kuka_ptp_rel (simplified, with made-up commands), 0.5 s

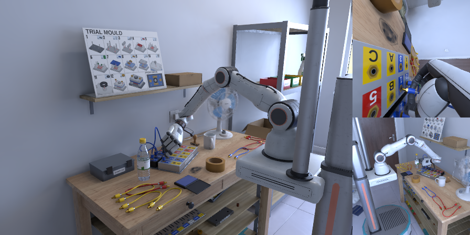R joints 9 62 73 -96 -98 15, 684 116 63, 39 61 -70, -80 59 7, 0, tips 23 51 153, 27 78 156, 9 64 89, -15 61 79, -31 59 72. Torso joints 555. Base. Camera -311 1085 641, 65 -71 -25, -74 -67 0

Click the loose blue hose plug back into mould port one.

PTP_REL {A1 0.67, A2 0.68, A3 -0.11, A4 -0.31, A5 -0.23, A6 -0.48}
